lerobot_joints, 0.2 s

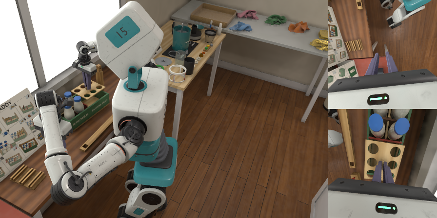R joints 108 70 -106 106 -84 89 -29, 428 -370 155, 0 0 -100, 90 -44 0, 7. L joints 119 68 -80 122 -60 113 -44, 310 290 323, 0 0 -100, -96 28 0, 26. Torso joints 362. Base. Camera -117 988 1184, 4 -77 -64, -99 -11 6
{"right_j1.pos": 107.6, "right_j2.pos": 69.9, "right_j3.pos": -106.3, "right_j4.pos": 105.7, "right_j5.pos": -84.1, "right_j6.pos": 88.6, "right_j7.pos": -29.2, "right_grip.pos": 5, "left_j1.pos": 118.5, "left_j2.pos": 68.0, "left_j3.pos": -80.3, "left_j4.pos": 122.5, "left_j5.pos": -59.7, "left_j6.pos": 113.4, "left_j7.pos": -44.2, "left_grip.pos": 20, "t1.pos": 361.5, "forward.pos": 0.0, "left.pos": 0.0, "turn_left.pos": 0.0}

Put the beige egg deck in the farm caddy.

{"right_j1.pos": 103.8, "right_j2.pos": 70.3, "right_j3.pos": -107.3, "right_j4.pos": 106.2, "right_j5.pos": -86.7, "right_j6.pos": 84.1, "right_j7.pos": -29.0, "right_grip.pos": 0, "left_j1.pos": 118.5, "left_j2.pos": 68.0, "left_j3.pos": -80.3, "left_j4.pos": 122.5, "left_j5.pos": -59.8, "left_j6.pos": 113.3, "left_j7.pos": -44.2, "left_grip.pos": 20, "t1.pos": 361.6, "forward.pos": 0.0, "left.pos": -0.1, "turn_left.pos": 0.0}
